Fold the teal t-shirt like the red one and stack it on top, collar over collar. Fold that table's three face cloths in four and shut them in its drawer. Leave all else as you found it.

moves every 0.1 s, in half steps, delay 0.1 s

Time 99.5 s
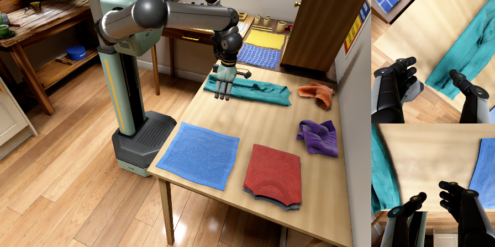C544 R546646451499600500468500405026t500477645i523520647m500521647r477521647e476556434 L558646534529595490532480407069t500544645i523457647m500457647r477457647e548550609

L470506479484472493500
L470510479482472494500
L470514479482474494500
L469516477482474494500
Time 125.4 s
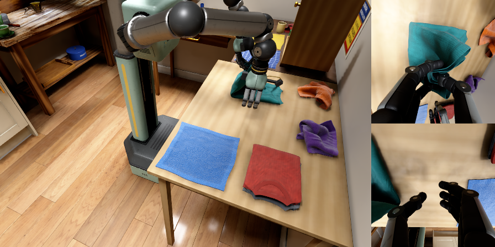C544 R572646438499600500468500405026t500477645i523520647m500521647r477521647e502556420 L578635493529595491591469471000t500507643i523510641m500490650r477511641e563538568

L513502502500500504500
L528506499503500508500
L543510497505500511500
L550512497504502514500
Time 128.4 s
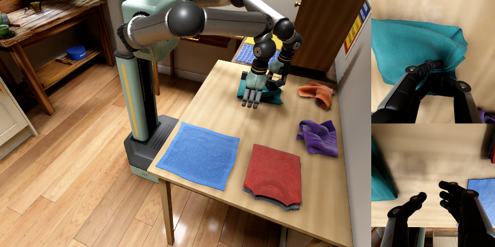C544 R572646438499600500468500405026t500477645i523520647m500521647r477521647e502556420 L612658484491600503594510469000t500507643i523510641m500490650r477511641e566571538

L499508506
L499514506
L499516506
L498512504
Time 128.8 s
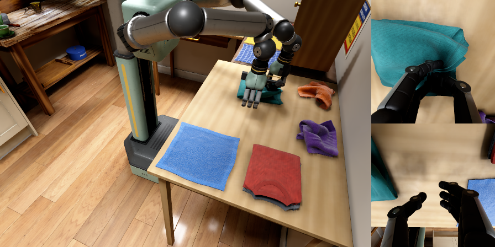C544 R572646438499600500468500405026t500477645i523520647m500521647r477521647e502556420 L613661484491600503594510469000t500507643i523510641m500490650r477511641e567572538

L498508504
hold
hold
hold
L499498503t500484491m500522490r500500499
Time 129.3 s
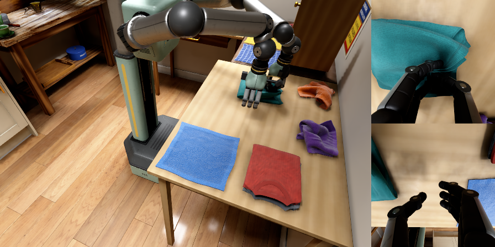C544 R572646438499600500468500405026t500477645i523520647m500521647r477521647e502556420 L613662484491600503594510469000t500507643i523510641m500490650r477511641e567573538

L502498503t500494496i500490503m500512494r500490503
L504500502501500502500t500510500i500474505m500494497r500480504
L506500501t500520502i500470505m500486498r500467505
L503500501t500522503i500475503m500484497r500471503
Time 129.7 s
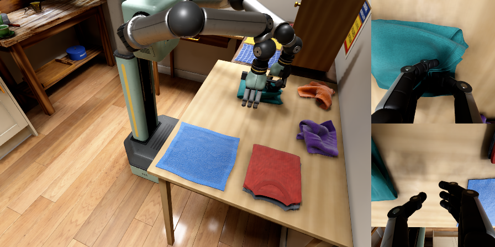C544 R572646438499600500468500405026t500477645i523520647m500521647r477521647e502556420 L614662484490599503594511469004t500510642i523497644m500488648r477499644e567574537

L503498501i500482501
L504498502t500508501m500494499r500490501
L504498502
L504498502
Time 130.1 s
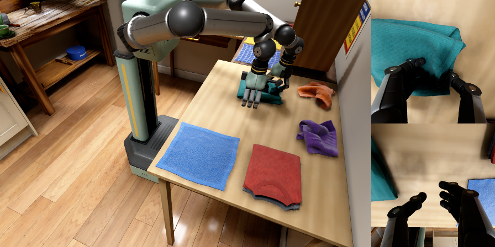C544 R572646438499600500468500405026t500477645i523520647m500521647r477521647e502556420 L615662484490599503594511469036t500528645i523475646m500474646r477475646e565576535

L504498502
L503498501
L502500503
L500500504
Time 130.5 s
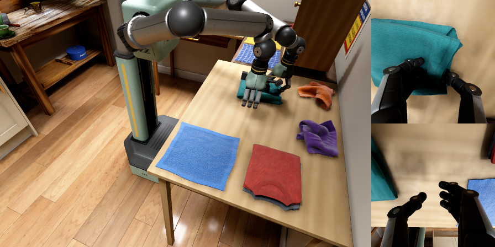C544 R572646438499600500468500405026t500477645i523520647m500521647r477521647e502556420 L617662483490599503594511469036t500528645i523474646m500474646r477474647e564578533

L500498504497498499500
hold
hold
hold
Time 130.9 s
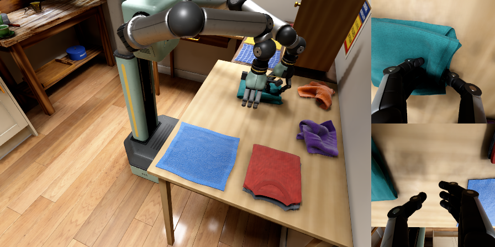C544 R572646438499600500468500405026t500477645i523520647m500521647r477521647e502556420 L617662483490599502595510469036t500528645i523474646m500474646r477474647e565578534

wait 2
L498500504
L499500503
L504500502501500497500e492524484
L508498502499500494500e492526486
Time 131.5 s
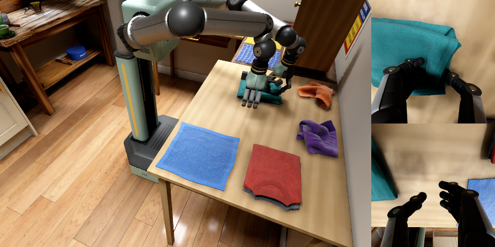C544 R572646438499600500468500405026t500477645i523520647m500521647r477521647e502556420 L618662483490600503595510469036t500528645i523474646m500474646r477474647e565578533

L511500498497500492500e500514496
L512500500496500490500
L510500501495500489500
L511500503496500486500
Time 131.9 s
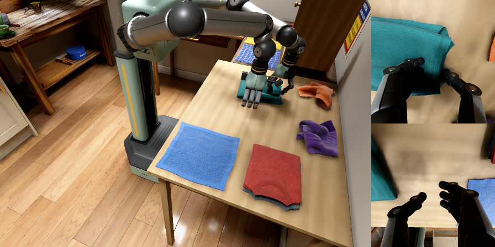C544 R572646438499600500468500405026t500477645i523520647m500521647r477521647e502556420 L621663482497600501595503469036t500528645i523474646m500474646r477474647e565580533

L512502500495500484500
L509500499495500484500
L506498501494500487500
L503498501
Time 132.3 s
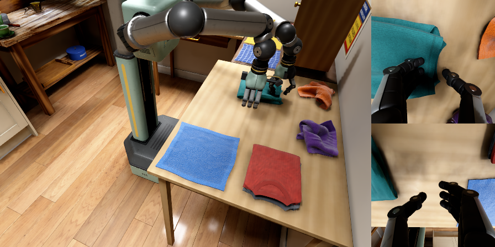C544 R572646438499600500468500405026t500477645i523520647m500521647r477521647e502556420 L623663481508600498595492469036t500528645i523474646m500474646r477474647e569577539

L499498503498500497500
hold
hold
hold
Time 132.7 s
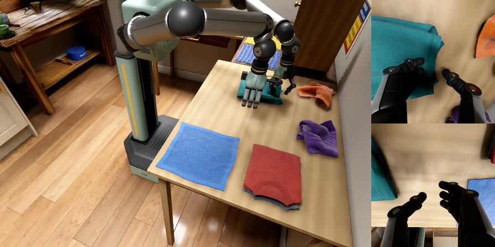C544 R572646438499600500468500405026t500477645i523520647m500521647r477521647e502556420 L624663481510599496594489469036t500528645i523474646m500474646r477474647e570575542

L498484504501500502500t500496500i500503500m500503500r500504500
L498468504502500503500t500495500i500504500m500505500r500506500
L493454504501500506500t500495500i500504500
L486448511503500508500t500495500i500504500m500505500r500506500
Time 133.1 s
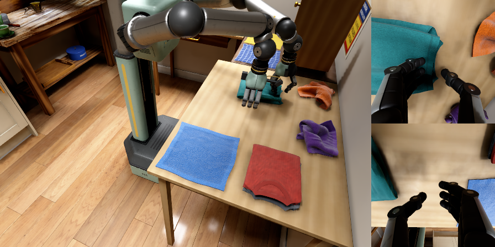C544 R572646438499600500468500405026t500477645i523520647m500521647r477521647e502556420 L624659481508600497595491469030t500525645i523476646m500477646r477478647e569574541

L471454522503502508500t500495500i500504500m500504500
L458464531501502506500i500504500
L449476536501500506500t500497499i500501500m500501500r500502499
L448482537503500505500t500494498i500502499m500503499r500503498
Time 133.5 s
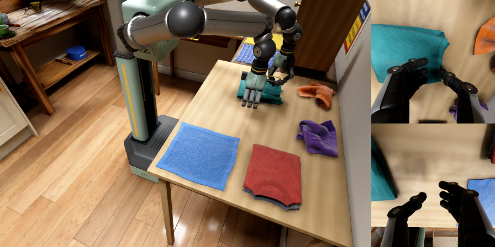C544 R572646438499600500468500405026t500477645i523520647m500521647r477521647e502556420 L617650485503600499595496468021t500520645i523480646m500481646r477482647e569567545

L446488534502502503500t500499500i500501500m500501500r500499500e512472546
L443494530t500501501r500499501e511476545
L440500525499502503500i500501501r500498501
L440502521
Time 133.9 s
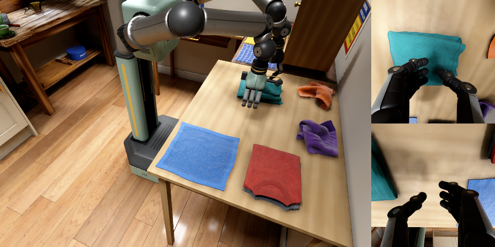C544 R572646438499600500468500405026t500477645i523520647m500521647r477521647e502556420 L605649492501600500595499467019t500519645i523481646m500482646r477482647e573560557

L439506516
L441508511
L450508507
L466506507501502502500
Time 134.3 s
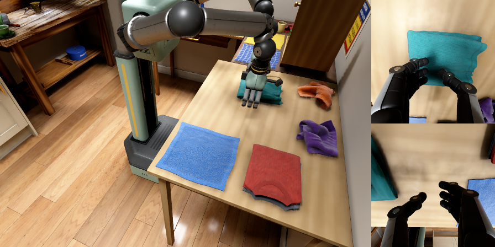C544 R572646438499600500468500405026t500477645i523520647m500521647r477521647e502556420 L593651495500600499594499467020t500519645i523482647m500482646r477482647e575559564

L483502503
L494500501500500500500
hold
hold
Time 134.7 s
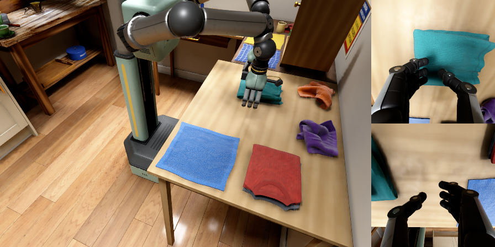C544 R572646438499600500468500405026t500477645i523520647m500521647r477521647e502556420 L590651495500600500594500466020t500519645i523482647m500482646r477482647e575559565

hold
hold
hold
L500498500
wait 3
L497508499
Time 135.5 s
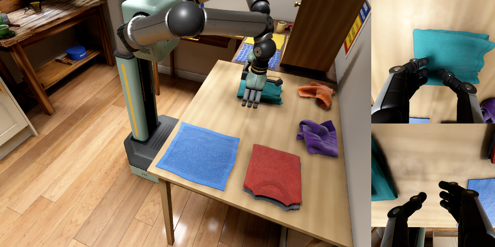C544 R572646438499600500468500405026t500477645i523520647m500521647r477521647e502556420 L590651495500600500594500466020t500519645i523482647m500482646r477482647e575559565

L495518496
L494530494
L495534491
L496538493
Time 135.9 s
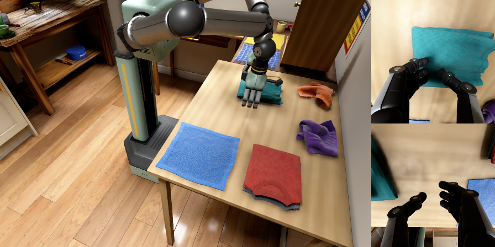C544 R572646438499600500468500405026t500477645i523520647m500521647r477521647e502556420 L589655493500600500594500466020t500519645i523482647m500482646r477482647e576561564

L496536498
L497530499
L497520499
L498510501
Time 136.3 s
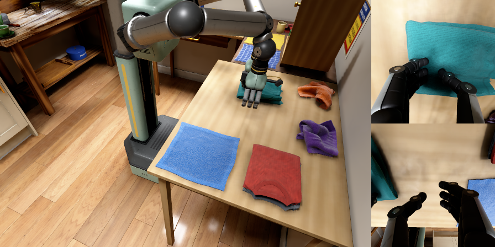C544 R572646438499600500468500405026t500477645i523520647m500521647r477521647e502556420 L589663492500600500594500466020t500519645i523482647m500482646r477482647e577566561

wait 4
L499500503
hold
L497502502i500499500
hold
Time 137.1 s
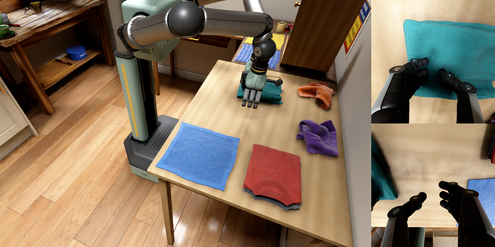C544 R572646438499600500468500405026t500477645i523520647m500521647r477521647e502556420 L589665492500600500594500466020t500519645i523482647m500482646r477482647e577567561

hold
hold
L499500503
hold
Lt500501499
hold
L498500501
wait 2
L491500505r500501500
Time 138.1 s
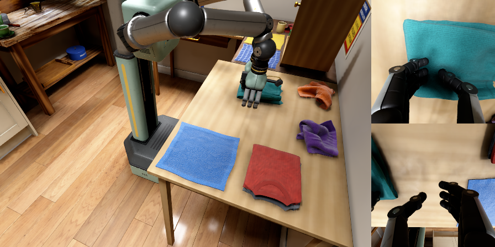C544 R572646438499600500468500405026t500477645i523520647m500521647r477521647e502556420 L589665492500600500594500466020t500520644i523482646m500482646r477482647e577567561

L484500508t500498500i500502500m500501500r500502500
L474500511500502500500t500495499i500503499m500502499r500503499
L469500514
L467500516m500502499r500502499
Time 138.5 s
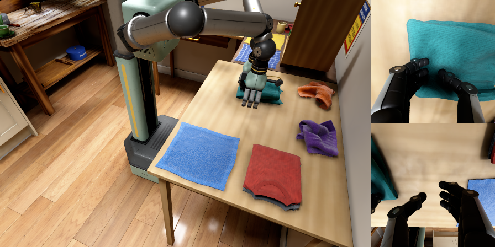C544 R572646438499600500468500405026t500477645i523520647m500521647r477521647e502556420 L586665493500600500594500466018t500519644i523484646m500483646r477484646e578567562

L466500514t500499500m500501500r500501500
L466500514500502500500t500501501i500500501m500500501r500500501
L466500514i500499501
L466500514
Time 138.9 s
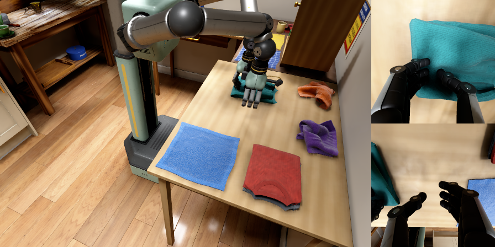C544 R572646438499600500468500405026t500477645i523520647m500521647r477521647e502556420 L579666496500600500594500465015t500517644i523485646m500484646r477486646e578567565

L467500516
L467500516500502500500
L466500514
L465500512
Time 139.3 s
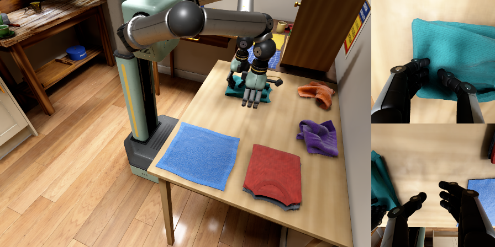C544 R572646438499600500468500405026t500477645i523520647m500521647r477521647e502556420 L572666499501600500593499464016t500518645i523485646m500484646r477486646e579567567

L466502514
L467502516499502503500
L465502515t500501500
L466500514500502500500
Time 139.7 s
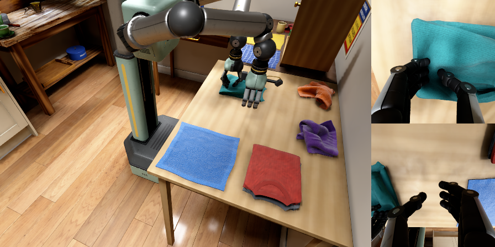C544 R572646438499600500468500405026t500477645i523520647m500521647r477521647e502556420 L565666501501600500593500464016t500518645i523485646m500484646r477486646e579567568

L466500514
L466500514
L465502515
L466500514500502500500
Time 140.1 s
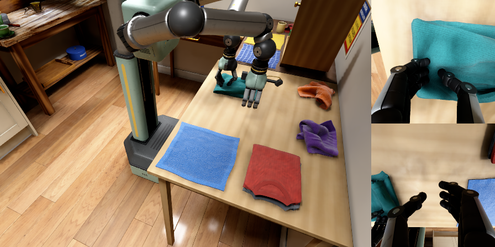C544 R572646438499600500468500405026t500477645i523520647m500521647r477521647e502556420 L557666504500600500593500463017t500519645i523485646m500484646r477486646e579567568

L466500514
L466500514
L467502516
L467502516500502500500
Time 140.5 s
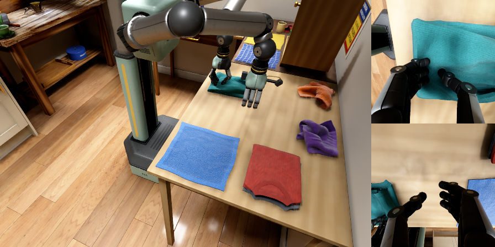C544 R572646438499600500468500405026t500477645i523520647m500521647r477521647e502556420 L550667507500600500592500462017t500519645i523485646m500484646r477486646e579568568

L466500514
L465500515
L465502515501502502500
L466502514
